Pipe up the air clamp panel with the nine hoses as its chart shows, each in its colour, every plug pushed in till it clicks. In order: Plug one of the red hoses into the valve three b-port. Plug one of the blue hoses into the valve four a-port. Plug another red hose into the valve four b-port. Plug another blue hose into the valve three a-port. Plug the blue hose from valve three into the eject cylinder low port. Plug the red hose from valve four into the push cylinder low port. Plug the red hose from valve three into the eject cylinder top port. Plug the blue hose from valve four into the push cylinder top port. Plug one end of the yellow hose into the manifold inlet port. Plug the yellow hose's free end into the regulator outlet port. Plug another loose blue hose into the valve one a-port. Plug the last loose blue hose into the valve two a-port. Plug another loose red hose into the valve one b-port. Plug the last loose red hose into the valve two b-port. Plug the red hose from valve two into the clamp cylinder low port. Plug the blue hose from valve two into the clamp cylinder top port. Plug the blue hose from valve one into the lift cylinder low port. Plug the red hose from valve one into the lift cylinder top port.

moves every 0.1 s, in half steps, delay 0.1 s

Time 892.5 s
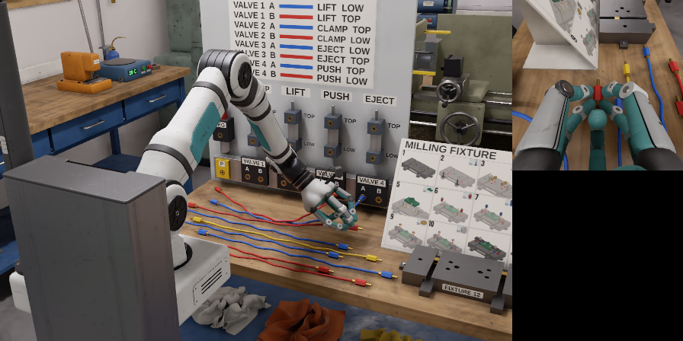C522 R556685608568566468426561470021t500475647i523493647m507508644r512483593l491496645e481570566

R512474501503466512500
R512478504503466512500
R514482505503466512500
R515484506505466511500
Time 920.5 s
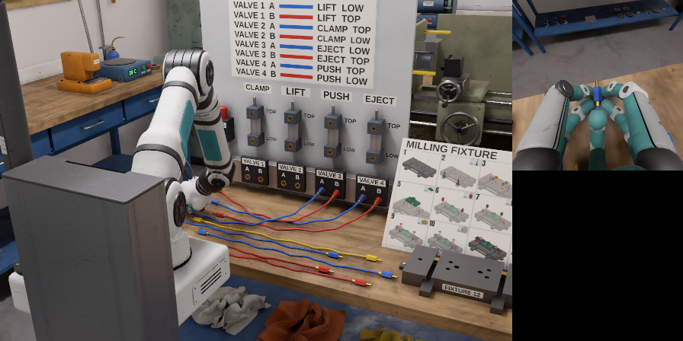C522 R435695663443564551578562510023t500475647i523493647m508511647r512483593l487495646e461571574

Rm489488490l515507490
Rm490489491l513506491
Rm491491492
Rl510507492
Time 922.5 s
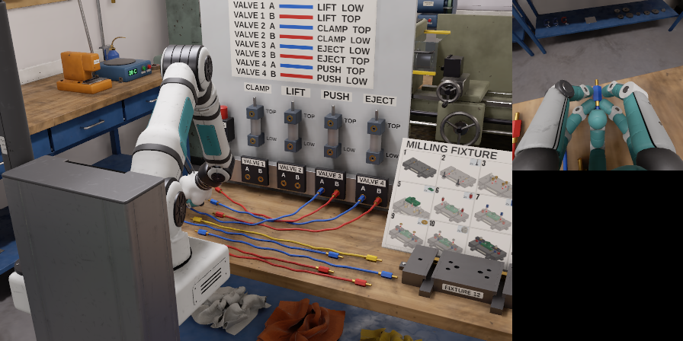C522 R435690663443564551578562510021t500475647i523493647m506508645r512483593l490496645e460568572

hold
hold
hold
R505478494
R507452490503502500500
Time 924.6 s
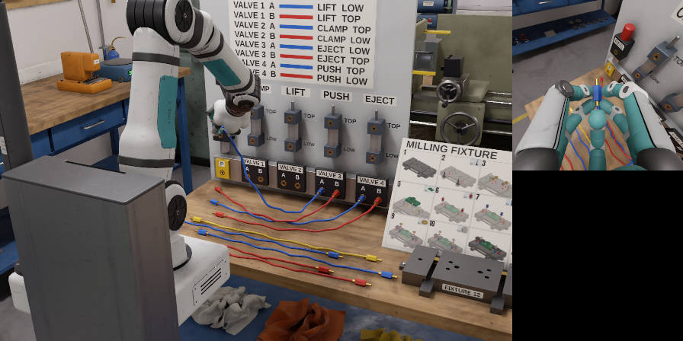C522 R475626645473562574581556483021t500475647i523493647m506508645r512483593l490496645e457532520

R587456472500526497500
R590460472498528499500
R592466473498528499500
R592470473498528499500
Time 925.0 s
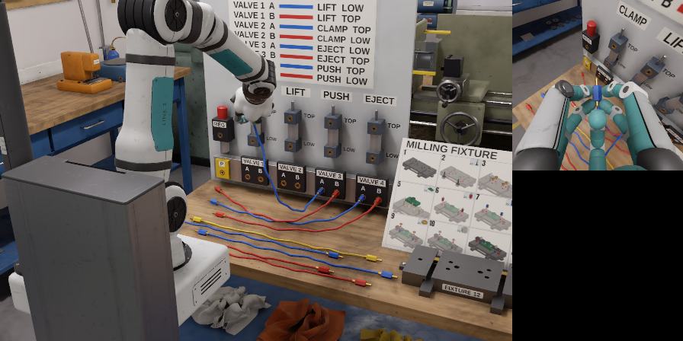C522 R494616639488563577577555467021t500475647i523493647m506508645r512483593l490496645e455531513

R593476474499530502500
R595480475499530502500
R597488476497530500500
R598492478496530502500
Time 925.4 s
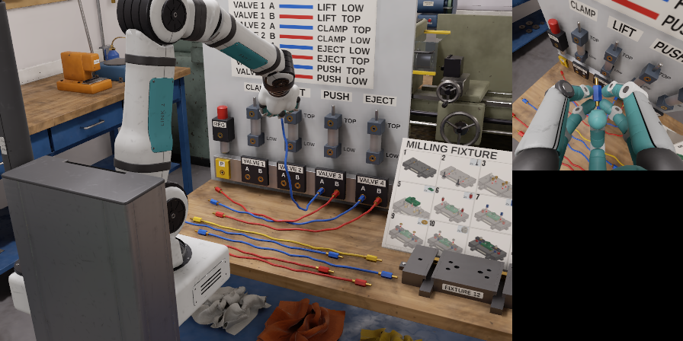C522 R515611634504563577568555451021t500475647i523493647m506508645r512483593l490496645e456530511

R598500478496530502500
R597506479498528503500
R597514482496528505500
R595524485496528505500
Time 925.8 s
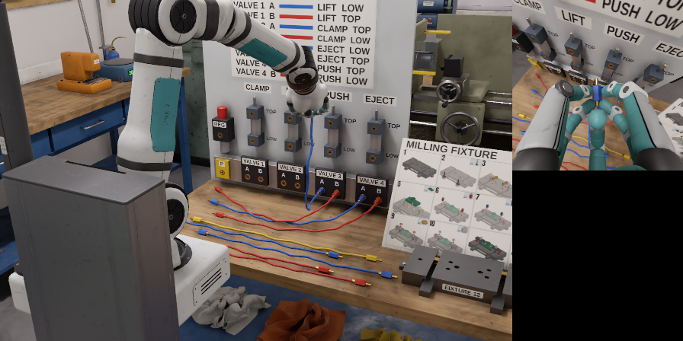C522 R536611630518566573554555437021t500475647i523493647m506508645r512483593l490496645e461532515

R593536488495526504500
R588546492494524505500
R578558498495522506500
R569566501495520506500
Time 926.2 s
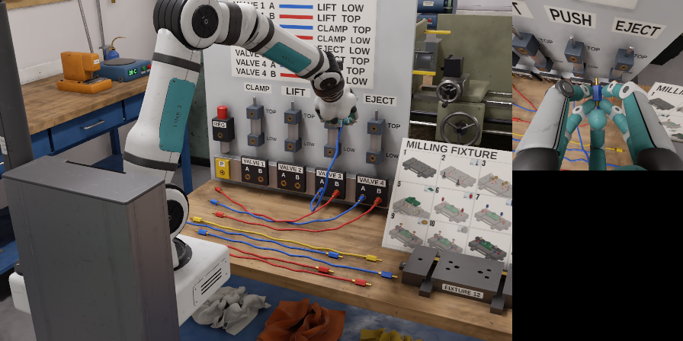C522 R556619628528570566539555426021t500475647i523493647m506508645r512483593l490496645e471535522

R555578506494516508500
R543584512492512507500
R528584516492508507500
R514576515495504506500
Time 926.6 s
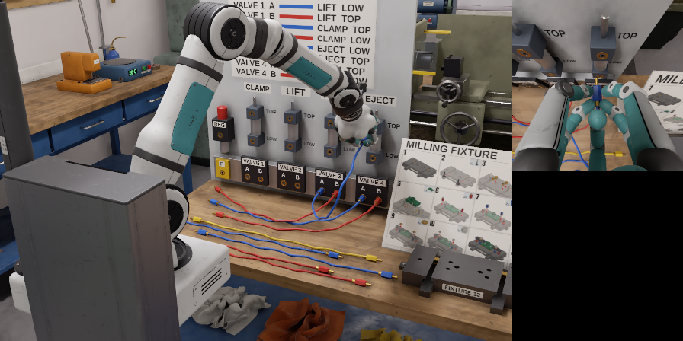C522 R569636630532574559526553419021t500475647i523493647m506508645r512483593l490496645e482543531

R506558512496500505500
R502538507498498503500
R499518504
R500502503
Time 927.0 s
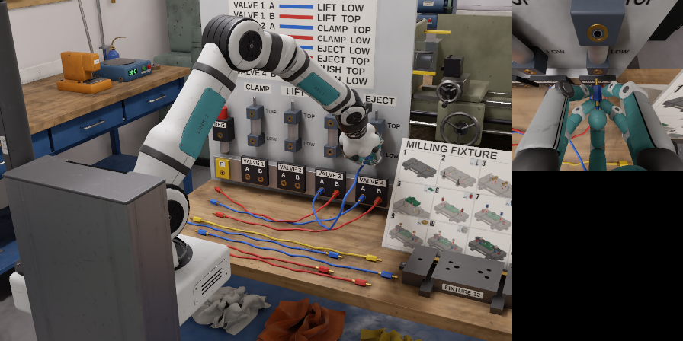C522 R572649633529578556523551417021t500475647i523493647m506508645r512483593l490496645e488549538

hold
hold
hold
hold
R507498508
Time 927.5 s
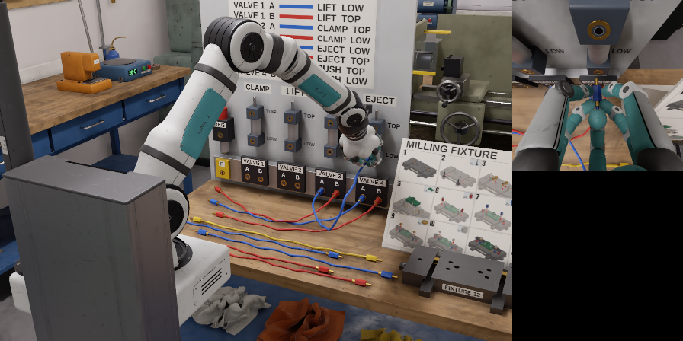C522 R572650633529577556524551417021t500475647i523493647m506508645r512483593l490496645e489550538

R514498515498502499500
R512502514
R505502506500500500500
R502504501
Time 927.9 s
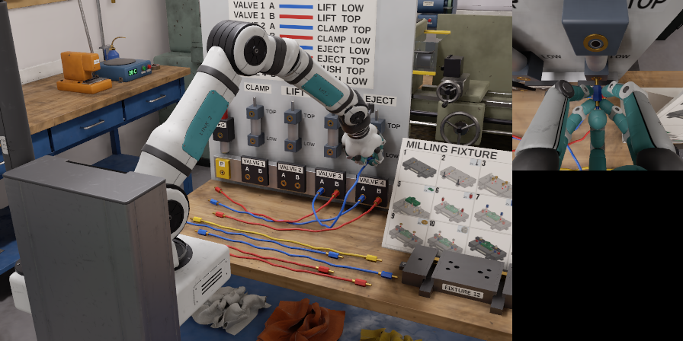C522 R574650636529578555523550417021t500475647i523493647m506508645r512483593l490496645e490551540

R501502498
R502500501
R502498501
R500498503
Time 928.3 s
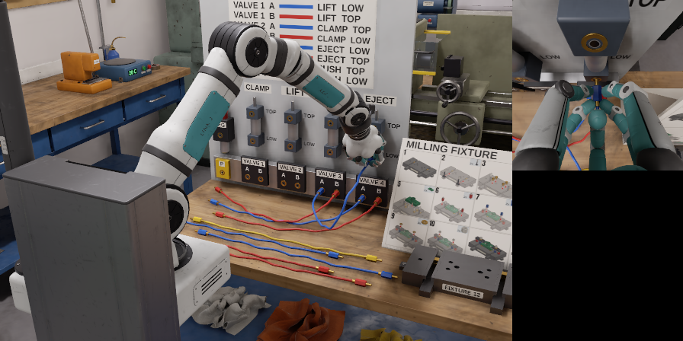C522 R574651636529578556523551417021t500475647i523493647m506508645r512483593l490496645e491552541

R502498504
R500498503
hold
hold
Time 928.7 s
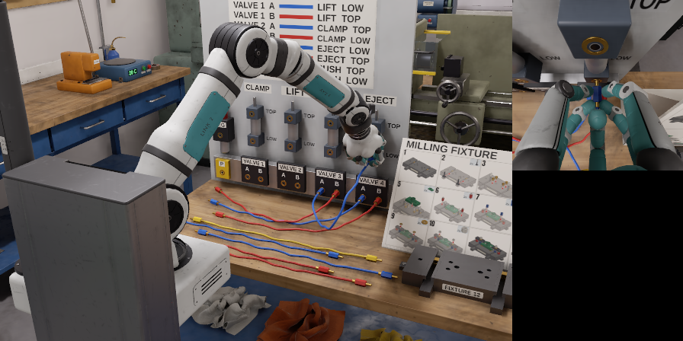C522 R574651637529578556523551417021t500475647i523493647m506509645r512483593l489497645e491553541

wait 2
R502496507
R505496514
R505494516
R505494516
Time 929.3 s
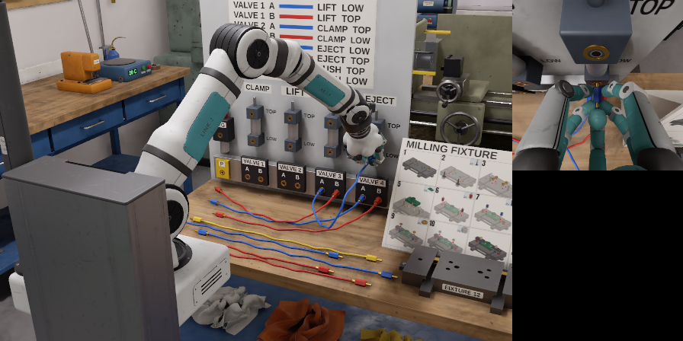C522 R575651638529578555523551417022t500475647i523493647m505510645r512483593l489498645e491553542

R508492516
R508492516m495487492l513503492
R508492516l514501492
R507494515m497485492l515500492
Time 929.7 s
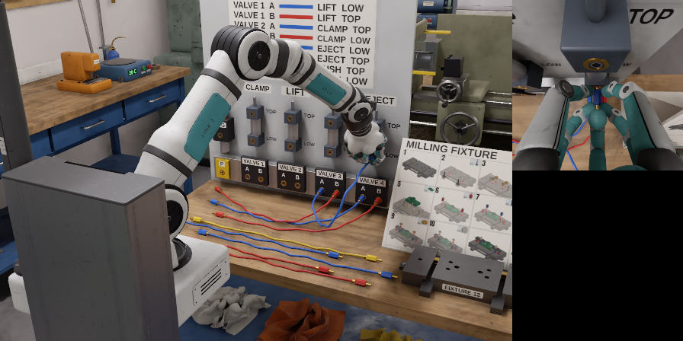C522 R576650640529578555523550417023t500475647i523493647m502513645r512483593l486501645e492555543

Rm495486493l514502492
hold
hold
R503498512
R501500513
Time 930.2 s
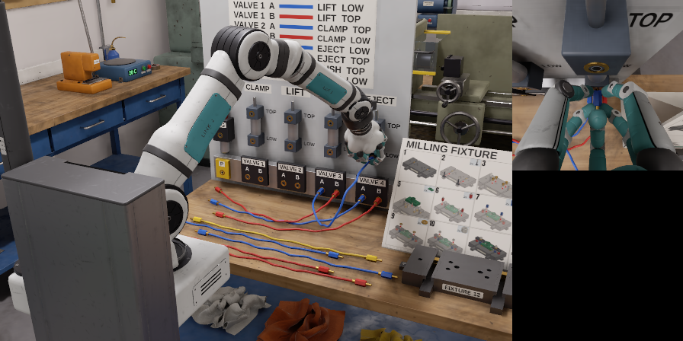C522 R576649640529579555523550417024t500475647i523493647m501515646r512483593l486503645e492555543

R501498513
R503494512
R506494512
R507494510
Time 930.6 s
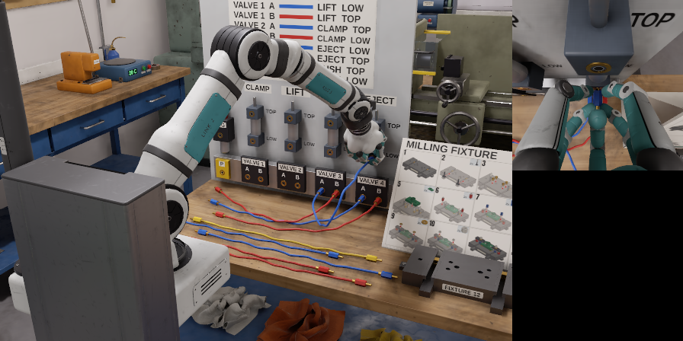C522 R575649640529579555523550416025t500475647i523493647m501515646r512483593l486503645e492555543

R509496509
R509498509
R507500510
R507502510
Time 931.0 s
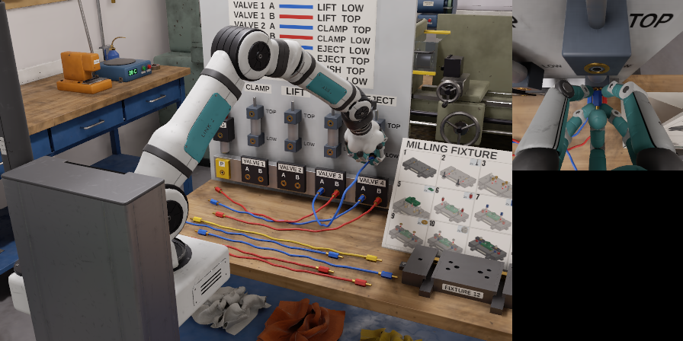C522 R576649640528579555523550417024t500475647i523493647m501515646r512483593l485503645e492555543

R505502511
R502500511
R500498510t500499501i502499501m495487493l514504492
R501496508i503498501
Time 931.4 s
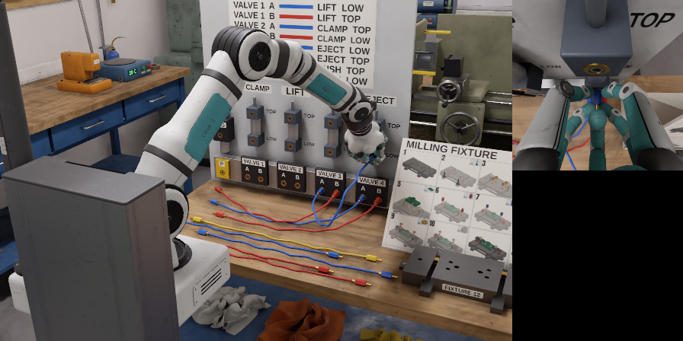C522 R576650640529578555523550417022t500477646i522494646m502513646r512483593l487501645e492555543

Ri504497501
Rt500498501i505495502
Rt500497500i505495502
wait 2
R499498502
R496502495
R494504491t500500501i500500501
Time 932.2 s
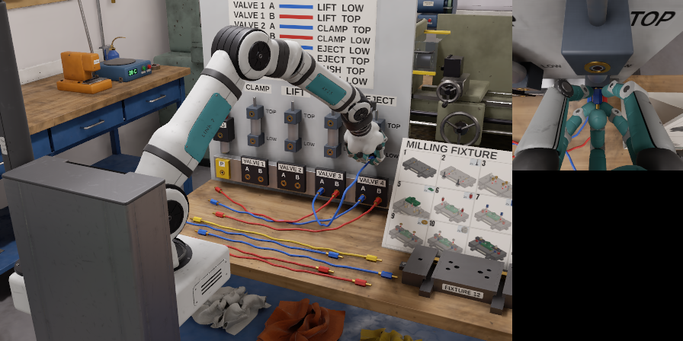C522 R576650640529578555523550417023t500475646i524492647m503512646r512483593l488500645e492555543

R493504490i499502500m493489493l512507492
R496502492i497504500m491491494l510509493
Ri498502499m490493493l508510493
Ri499500500
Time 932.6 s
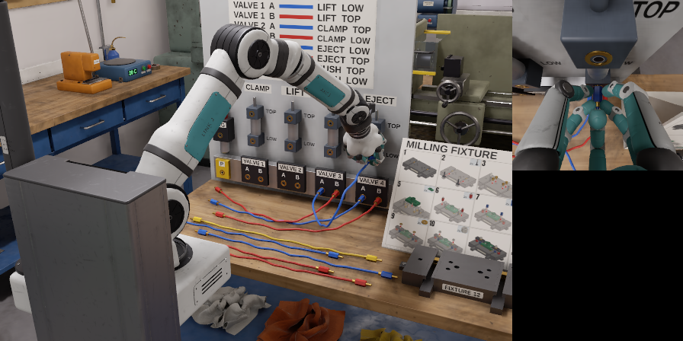C522 R575651639529578556523551417022t500475647i523493647m506510646r512483593l490497645e492554542

hold
Ri501499500m503504500l495498500
Rm505506500l492497500
Rm505507500
Rm503504501
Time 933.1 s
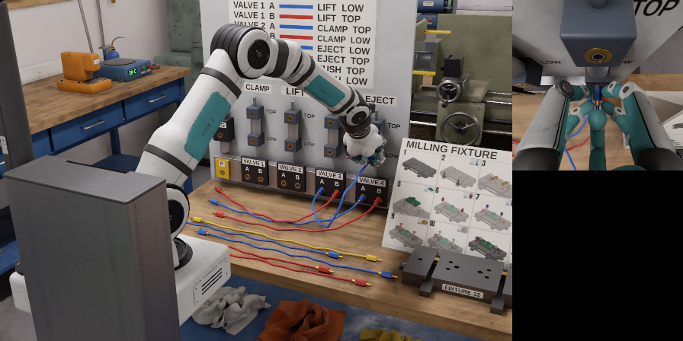C522 R575651639529578556523551417025t500475647i523493647m508513645r512483593l485496644e492554542

Rm500499501l501500501
Rm499496501l503501502
Rm498496500l504501501
Rl503501501
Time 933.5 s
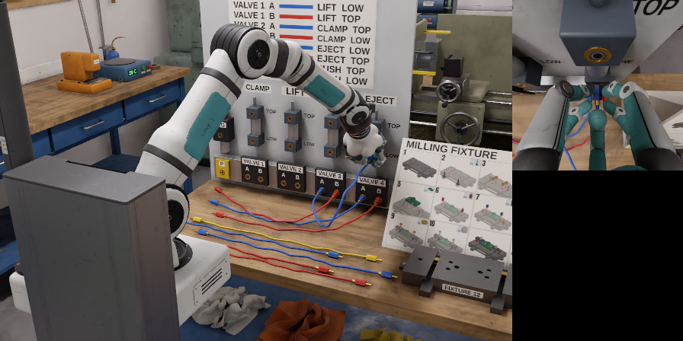C522 R575651639529578556523551417025t500475647i523493647m509514647r512483593l484495646e492554542

hold
Rl501500500
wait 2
R498490493
R494480488
R491466481
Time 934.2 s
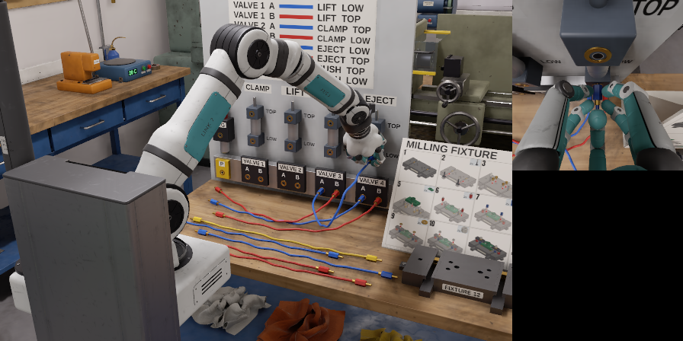C522 R575651639529578556523551417024t500475647i523493647m508512646r512483593l487496646e491553542

R484462478500498500500
R457480478494484501500
R427508481488466503500
R407526489488454503500
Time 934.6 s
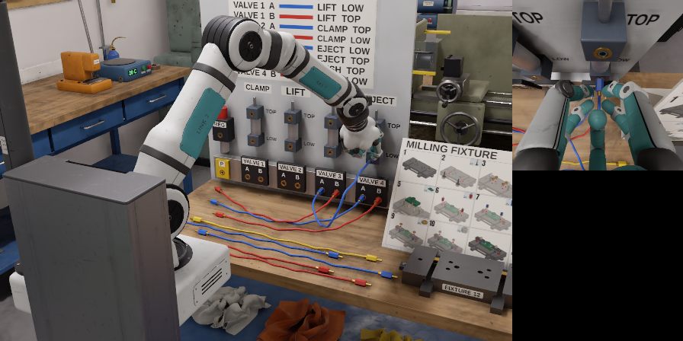C522 R570645635527579556527550417024t500475647i523493647m508512646r512483593l487496646e487548538

R395534498489448505500
R390536504491444506500
R391536507494442505500
R392540508498442506500
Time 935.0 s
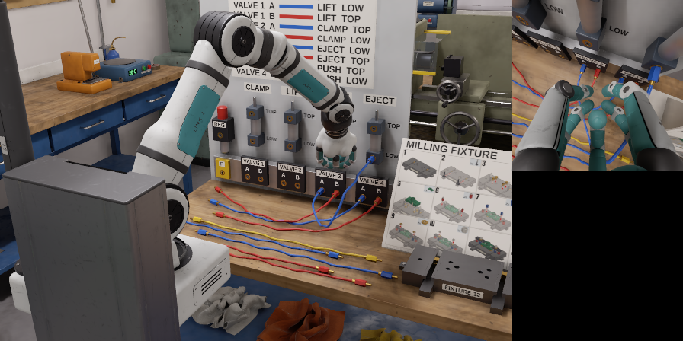C522 R548652634504584555554544428024t500475647i523493647m508512646r512483593l487496646e484547537

R391542510501442508500
R391542510503444510500
R393544511507444510500
R396546510512444511500
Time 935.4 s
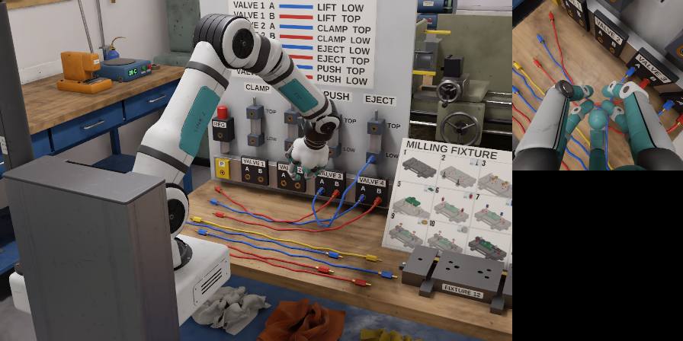C522 R525661636478583551577547456024t500475647i523493647m508512646r512483593l487496646e484549542

R396550510513444512500
R397554512516446512500
R402558512519448514500
R413558511521454515500
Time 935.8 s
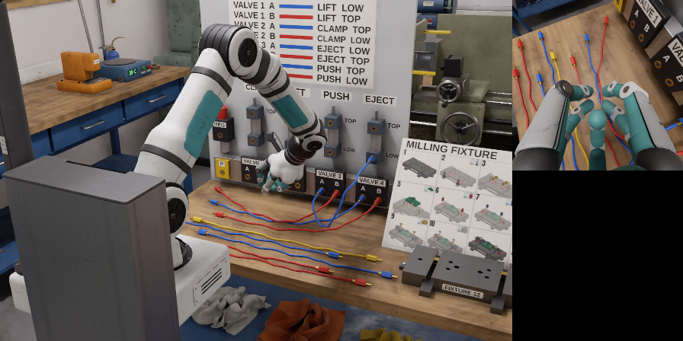C522 R502671638453576544583555494024t500475647i523493647m508512646r512483593l487496646e485555550

R428558507521462513500
R450552503515474511500
R473542500507486508500
R491522499502494504500
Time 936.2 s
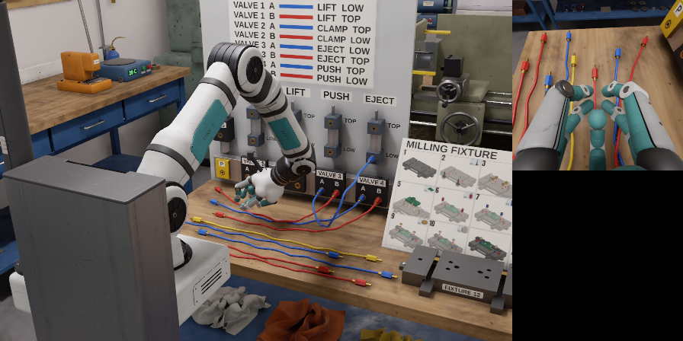C522 R485683640435566537576561524024t500475647i523493647m508512646r512483593l487496646e488567560

R497506498502498501500
hold
hold
R477506511500502500500
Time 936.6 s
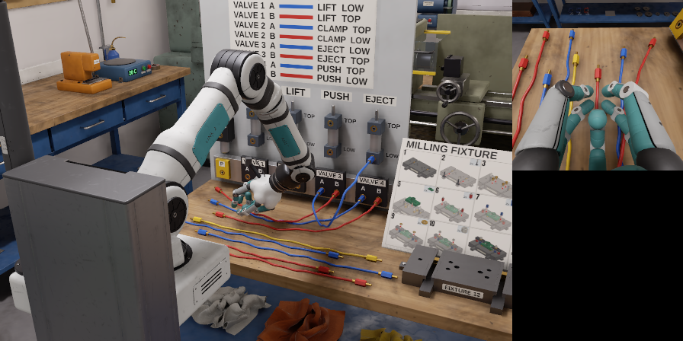C522 R484687640433564536574562527024t500475647i523493647m508512646r512483593l487496646e489569561

R453514523
R443520527500502500500
R447520525500504500500
R461522519
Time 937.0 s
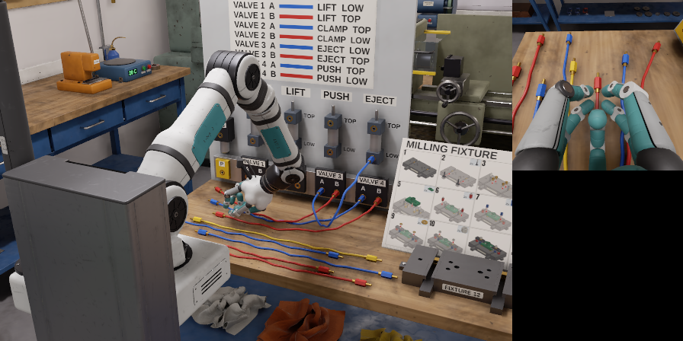C522 R476689645433565537574562526024t500475647i523493647m508512646r512483593l487496646e485571565

R479520509
R493516502
R498512499
hold
